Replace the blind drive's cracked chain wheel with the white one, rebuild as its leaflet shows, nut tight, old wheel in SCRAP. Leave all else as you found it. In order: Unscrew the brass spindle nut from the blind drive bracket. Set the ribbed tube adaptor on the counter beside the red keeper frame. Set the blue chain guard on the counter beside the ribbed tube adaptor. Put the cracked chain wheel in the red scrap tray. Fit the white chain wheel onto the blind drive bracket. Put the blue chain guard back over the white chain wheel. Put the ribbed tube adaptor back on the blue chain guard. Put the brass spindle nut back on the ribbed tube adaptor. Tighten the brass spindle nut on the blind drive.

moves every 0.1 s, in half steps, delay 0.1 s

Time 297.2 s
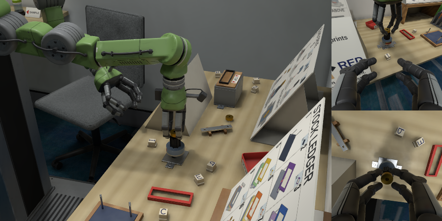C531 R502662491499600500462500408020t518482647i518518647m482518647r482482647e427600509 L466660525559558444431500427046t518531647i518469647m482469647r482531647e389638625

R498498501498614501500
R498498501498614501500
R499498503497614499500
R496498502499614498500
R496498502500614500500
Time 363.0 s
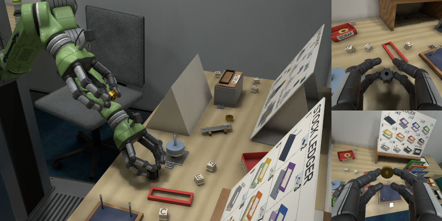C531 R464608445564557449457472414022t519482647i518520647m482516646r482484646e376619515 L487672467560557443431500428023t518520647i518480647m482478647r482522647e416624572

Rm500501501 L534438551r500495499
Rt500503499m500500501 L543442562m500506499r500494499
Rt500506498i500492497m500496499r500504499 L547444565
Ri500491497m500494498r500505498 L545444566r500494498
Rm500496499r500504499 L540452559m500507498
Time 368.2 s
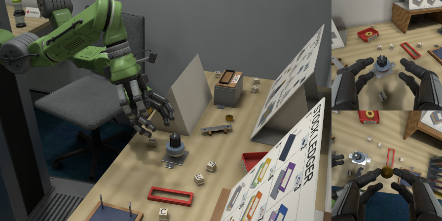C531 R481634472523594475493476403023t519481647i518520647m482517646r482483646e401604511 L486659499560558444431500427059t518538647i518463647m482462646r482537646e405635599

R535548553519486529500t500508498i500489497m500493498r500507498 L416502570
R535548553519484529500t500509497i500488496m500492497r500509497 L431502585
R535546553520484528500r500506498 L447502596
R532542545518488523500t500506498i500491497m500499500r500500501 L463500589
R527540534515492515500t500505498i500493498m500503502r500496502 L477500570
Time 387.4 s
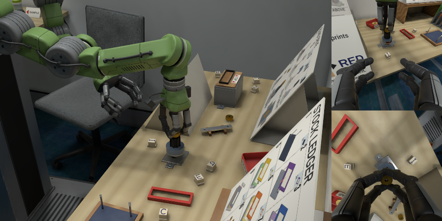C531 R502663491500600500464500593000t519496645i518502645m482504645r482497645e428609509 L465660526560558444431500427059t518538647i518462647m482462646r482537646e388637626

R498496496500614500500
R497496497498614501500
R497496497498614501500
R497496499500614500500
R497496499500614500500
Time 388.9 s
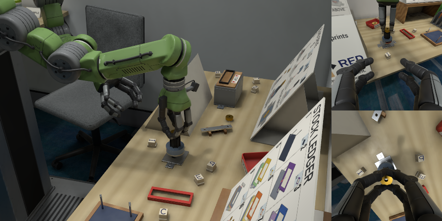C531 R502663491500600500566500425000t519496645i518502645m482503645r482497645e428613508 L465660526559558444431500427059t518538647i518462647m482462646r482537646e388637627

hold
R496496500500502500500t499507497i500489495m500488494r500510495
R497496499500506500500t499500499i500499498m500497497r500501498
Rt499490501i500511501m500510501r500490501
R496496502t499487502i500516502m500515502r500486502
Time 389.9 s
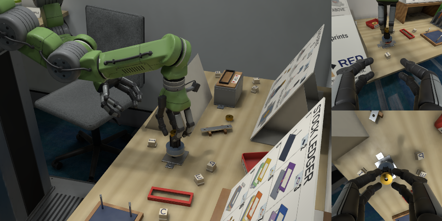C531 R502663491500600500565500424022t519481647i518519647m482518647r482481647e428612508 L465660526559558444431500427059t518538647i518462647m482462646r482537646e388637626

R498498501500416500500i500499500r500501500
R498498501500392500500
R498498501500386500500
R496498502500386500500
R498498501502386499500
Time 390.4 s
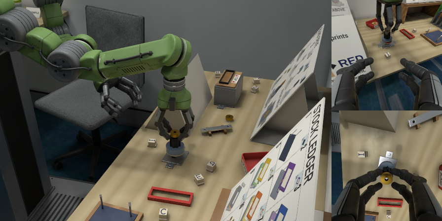C531 R502663491500600500600500505020t518482647i518518647m482518647r482482647e428612508 L465660526560558444431500427059t518538647i518462647m482462646r482537646e388637626

R498498501502386499500
R498498501500386500500
R498498501500386500500
R496500502500386500500
R498498501500386500500
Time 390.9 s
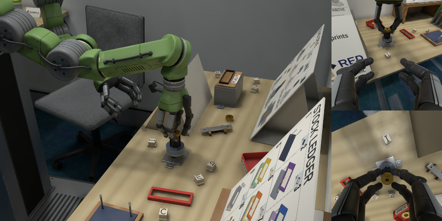C531 R502663491500600500546500589020t518482647i518518647m482518647r482482647e428611508 L465660526560558444431500427059t518538647i518462647m482462646r482537646e388637626

R498498501500386500500
R498498501500386500500
R496500502500386500500
R498498501500386500500
R498498501499386498500
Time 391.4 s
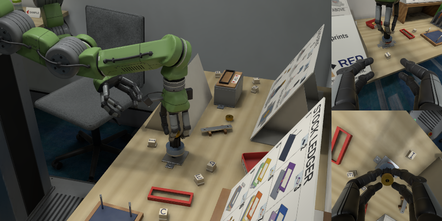C531 R502663491499600500447500584020t518482647i518518647m482518647r482482647e428609508 L465660526560558444431500427059t518538647i518462647m482462646r482537646e388637626

R498498501500386500500
R497498503500386500500
R499496503502386499500
R498500501500386500500
R497500499500386500500
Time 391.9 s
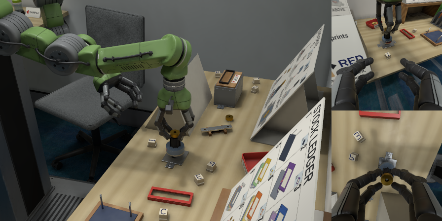C531 R502663491500600500400500497020t518482647i518518647m482518647r482482647e428606509 L465660526560558444431500427059t518538647i518462647m482462646r482537646e388637626

R496498502500384500500
R498496501500386500500
R498498501502386499500t500504500i500497500m500496500r500503500
R498500501502386499500t500506500i500495500m500494500r500505500
R498500501500386500500t500506500i500495500r500505500
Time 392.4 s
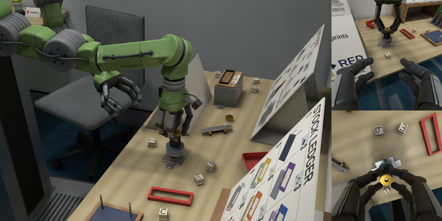C531 R502663491500600500453500412015t518485647i518516647m482516647r482484647e427603509 L465660526560558444431500427059t518538647i518462647m482462646r482537646e388637626

R498498501499388498500t500506500i500495500m500494500r500505500
R498498501499398498500t500506500i500495500m500494500r500505500
R496498502500438500500t500506500i500495500m500494500r500505500
R496498502500486500500t500505500i500495500m500494500r500505500
R498498501500540500500t500503499i500495500r500506500
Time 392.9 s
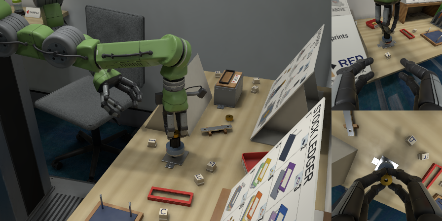C531 R502663491500600500518500402000t519493648i518509647m482508648r482491647e427601509 L465660526560558444431500427059t518538647i518462647m482462646r482537646e388637626

R498498501500582500500t500503498i500498499m500496498r500502499
R497498499500604500500t499507496i500493496m500491495r500507496
R497498499500612500500t499512494i500488493m500485492r500512493
R498498501500614500500t499514493i500485492m500482490r500515492
R498498501500614500500i500486493m500482491
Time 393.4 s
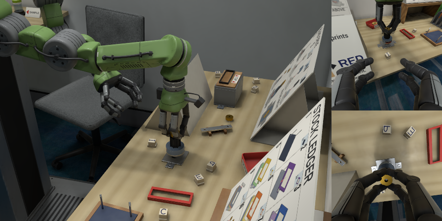C531 R502663491500600500435500424000t520494647i518505645m482506646r482497644e427604509 L465660526560558444431500427059t518538647i518462647m482462646r482537646e388637626

R500496500499614498500t499513494m500484492
R499496498499616498500r500510495
R499496498500616500500
R499496498500614500500
R499496498498614501500
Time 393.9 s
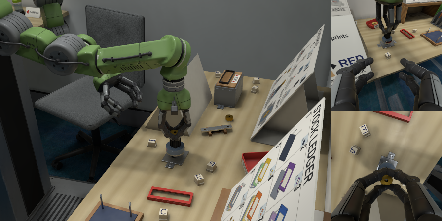C531 R502663491500600500402500518000t520495647i518505645m482505646r482498644e427608509 L465660526560558444431500427059t518538647i518462647m482462646r482537646e388637626

R499496498498614501500
R498496496500616500500
R498496496499616498500
R497498499500614500500
R497498499500614500500
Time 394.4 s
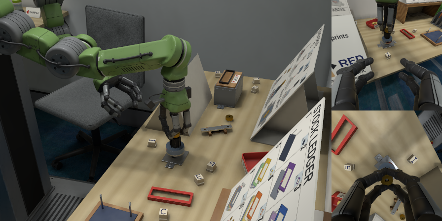C531 R502663491500600500467500594000t520495646i518506645m482505646r482498644e428610509 L465660526560558444431500427059t518538647i518462647m482462646r482537646e388637626

R497498499498614501500
R497498499498614501500
R497498499500614500500
R497498499500614500500
R497498499500614500500
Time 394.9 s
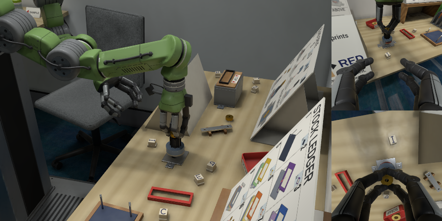C531 R502663491500600500564500577000t520495647i518506645m482505646r482498644e428611509 L465660526560558444431500427059t518538647i518462647m482462646r482537646e388637626

R497498499500614500500
R497498499500616500500
R497498499500616500500
R497498499500614500500
R497498499500612500500
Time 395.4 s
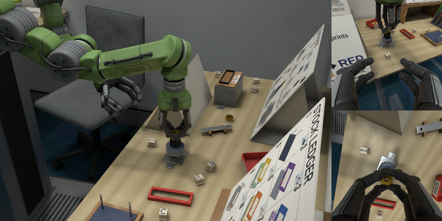C531 R502663491500600500599500483000t520495647i518506645m482504646r482497644e428612508 L465660526559558444431500427059t518538647i518462647m482462646r482537646e388637626

R497498499498610501500
R497498499498600501500t499508496i500490496m500489495r500507497
R498498501499566498500t499502499i500498499m500497499r500501500
R498498501499530498500t499498500i500503501m500503501r500496502
Rt499497500i500505501m500505501r500494501
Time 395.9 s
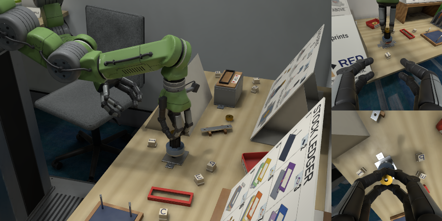C531 R502663491500600500564500423000t520493647i518507646m482504646r482496645e428613508 L465660526559558444431500427059t518538647i518462647m482462646r482537646e388637626

R496498502500502500500t499496500i500505501m500506501r500494501
Rt499496500i500505501m500506501r500494501
Rt499494499i500508500m500508500r500492500
Rt500491499i500512500m500512500r500490500
Rt500494500i500508500m500511500r500493501
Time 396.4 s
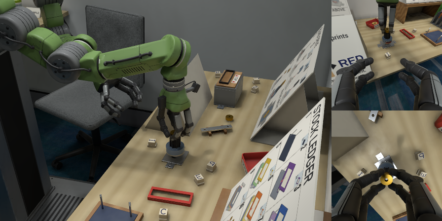C531 R502663491500600500563500422015t518485646i518516646m482514646r482486646e428613509 L465660526560558444431500427059t518538647i518462647m482462646r482537646e388637626

R498498501500484500500i500502500m500505500
R498498501500446500500
R498498501500412500500m500499500
R498498501500394500500
R498498501500388500500
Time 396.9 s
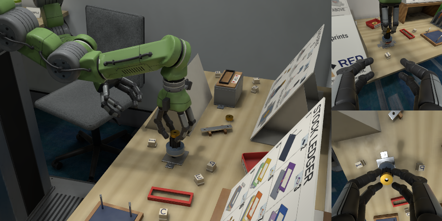C531 R502663491500600500594500467021t519482647i518519646m482519646r482482647e428612508 L465660526560558444431500427059t518538647i518462647m482462646r482537646e388637626

R498498501500386500500
R498498501500384500500
R498498501500386500500
R498498501500386500500
R498496501500386500500
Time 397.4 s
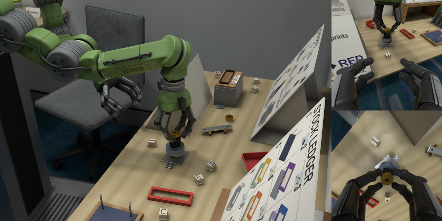C531 R502663491500600500576500565020t519482647i518518646m482519646r482482647e428611509 L465660526560558444431500427059t518538647i518462647m482462646r482537646e388637626

R496498502500386500500
R498498501500386500500
R498498501500386500500
R498498501500386500500
R498498501500386500500
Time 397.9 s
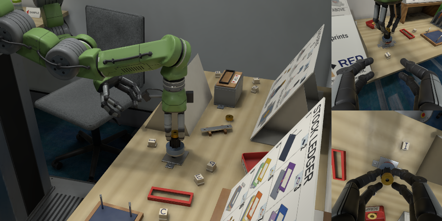C531 R502663491500600500482500598020t519482647i518518646m482518646r482482647e427610508 L465660526560558444431500427059t518538647i518462647m482462646r482537646e388637626

R498498501500386500500
R498498501500386500500
R496498502500386500500
R498498501500386500500
R498498501500386500500
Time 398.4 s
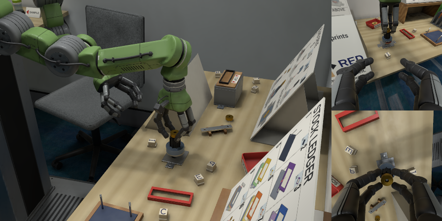C531 R502663491500600500406499534020t519482647i518518646m482518646r482482647e428607508 L465660526560558444431500427059t518538647i518462647m482462646r482537646e388637626

R498498501499386498500
R496498502500386500500
R496498502500386500500t500505500i500496501m500496501r500505500
R498496501502386499500r500506500
R498498501502388499500t500505500i500495500m500495500r500506500
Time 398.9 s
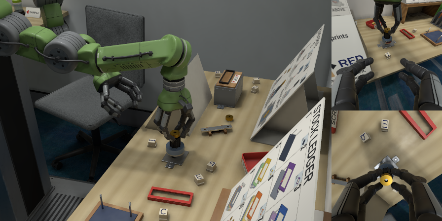C531 R502663491500600500423500436014t519486647i518516647m482516647r482485647e427605509 L465660526560558444431500427059t518538647i518462647m482462646r482537646e388637626

R498498501500392500500t500505500i500494500m500494500r500506500
R498500501500412500500t500505500i500494500m500494500r500506500
R498498501500454500500t500505500i500494500m500494500r500506500
R498498501499504498500t500499500i500494499m500494499r500501499
R498498501499552498500t500502499i500496498m500496498r500506497
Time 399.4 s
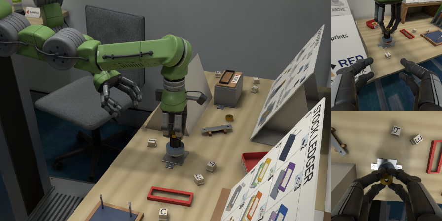C531 R502663491500600500469500405002t519491647i518509647m482509647r482490648e427603509 L465660526560558444431500427059t518538647i518462647m482462646r482537646e388637626

R498498501500586500500t500508496i500491495m500489495r500513494
R498498501500606500500t500513494i500484492m500483491r500519491
R500498500500612500500t500513494i500482491m500480489r500522489
R500496500500614500500
R499494498498614501500m500485492
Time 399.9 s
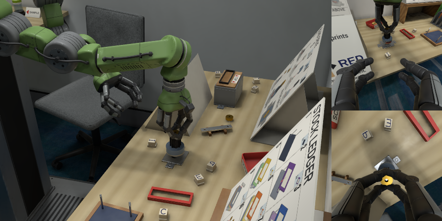C531 R502663491500600500406500467000t520496645i518503644m482504644r482498645e427606509 L465660526560558444431500427059t518538647i518462647m482462646r482537646e388637626

R499496498498614501500t499510495
R499496498499616498500
R499494498499616498500m500484492
R499496498500614500500
R499496498500614500500
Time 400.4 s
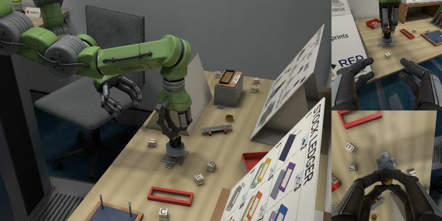C531 R502663491500600500424500565000t520496645i518503644m482504645r482498644e427609509 L465660526560558444431500427059t518538647i518462647m482462646r482537646e388637626

R497496499500614500500
R497496499500614500500
R497496499500614500500i500485492
R497496499500616500500
R497496499498616501500
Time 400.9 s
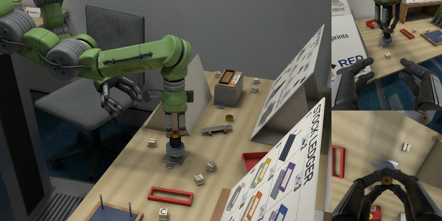C531 R502663491500600500518500598000t520496645i518503644m482504645r482498645e428611509 L465660526559558444431500427059t518538647i518462647m482462646r482537646e388637626

R497496499498614501500
R497496499500614500500r500515492
R497496499499614498500
R497496499499614498500t499511495
R497496499500614500500m500483491
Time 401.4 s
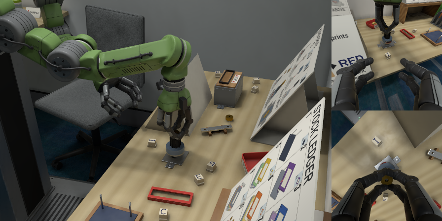C531 R502663491500600500594500535000t520495645i518503645m482505645r482499645e428612509 L465660526559558444431500427059t518538647i518462647m482462646r482537646e388637626

R497496499500614500500r500515491
R497496499500616500500t499512494m500482491r500516491
R497496499500612500500
R497496499500606500500
R497496499500586500500i500485492
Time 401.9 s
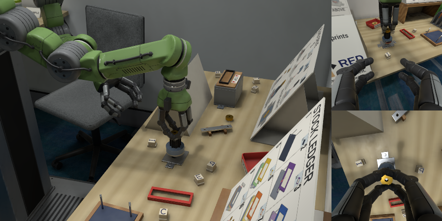C531 R502663491500600500579500439000t519493647i518502644m482507647r482499645e428612508 L465660526560558444431500427059t518538647i518462647m482462646r482537646e388637626

R497496499500548500500
hold
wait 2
Rt499515493i500487493m500479489r500514492
Rt499507496i500496497m500489494r500504497
Rt499496499i500510501m500502498r500490501
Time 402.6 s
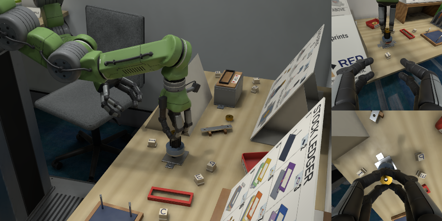C531 R503663491500600500565501424000t519492647i518502645m482509647r482499645e428613508 L465660526559558444431500427059t518538647i518462647m482462646r482537646e388637627

Rt499491500i500516502m500509500r500484502
Rt499491500i500517503r500483502
Rt500493500i500516503r500483503
Rt500497500i500505501m500503500
Rt500499500r500498500
